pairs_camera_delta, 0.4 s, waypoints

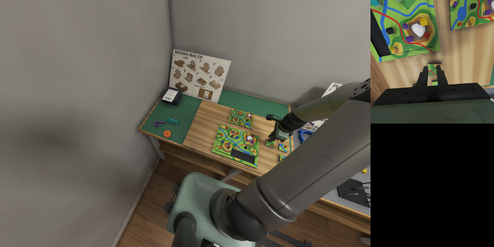R 494 86 715, 0 54 84, 47 -74 48, 21. Base. Camera 724, 0 -55 -84

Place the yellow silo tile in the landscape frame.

position x=+24 y=+1 z=+10 rotation rx=+0.0 ry=+0.2 rz=+0.0 | base forward=+0 left=+0 turn_left=+0.0
